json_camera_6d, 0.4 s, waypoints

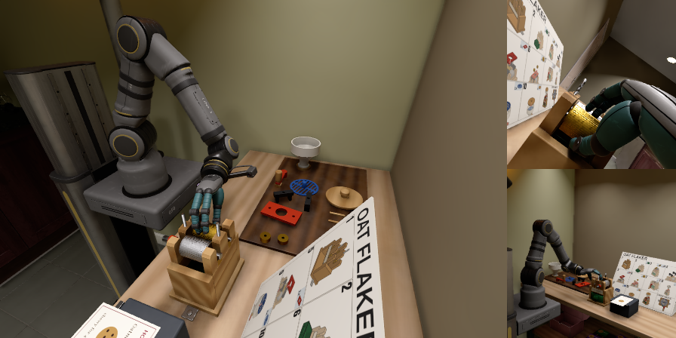R -85 113 458, 3 97 -23, -25 -21 -94, 41, tips 12 12 105, 18 66 106, 3 65 105. Base. Camera 453, -2 -86 -51
{"arm": {"position": [-0.085, 0.113, 0.458], "rotation": [0.967, -0.088, -0.240, -0.253, -0.211, -0.944], "gripper": 0.041, "thumb": [0.012, 0.012, 0.105], "index": [0.018, 0.066, 0.106], "middle": [0.003, 0.065, 0.105]}, "base": [0.000, 0.000, 0.000]}

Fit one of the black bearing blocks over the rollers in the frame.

{"arm": {"position": [-0.066, 0.042, 0.465], "rotation": [0.983, -0.161, -0.085, -0.104, -0.108, -0.989], "gripper": 0.042, "thumb": [0.013, 0.011, 0.105], "index": [0.018, 0.066, 0.106], "middle": [0.003, 0.066, 0.105]}, "base": [0.000, 0.000, 0.000]}
